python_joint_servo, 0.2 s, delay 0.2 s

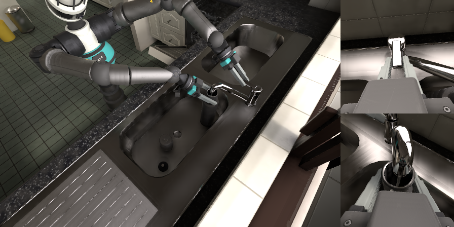R joints 94 -14 -118 51 -114 28 -122, 601 227 230, 66 46 -59, 57 -82 0, 55. L joints -63 143 26 64 120 -12 18, 673 355 276, 79 1 -62, 2 -100 0, 22. Torso joints 223. Camera 824 -257 880, -41 37 -83, 74 67 -7
right.servo_j([1.646, -0.236, -2.052, 0.885, -1.995, 0.482, -2.131])
right.gripper.move(0.055)
left.servo_j([-1.096, 2.497, 0.445, 1.114, 2.089, -0.203, 0.305])
left.gripper.move(0.022)
torso.move(0.223)

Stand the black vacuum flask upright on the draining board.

right.servo_j([1.648, -0.236, -2.051, 0.884, -1.991, 0.482, -2.136])
right.gripper.move(0.045)
left.servo_j([-1.102, 2.531, 0.384, 1.119, 2.078, -0.164, 0.375])
left.gripper.move(0.016)
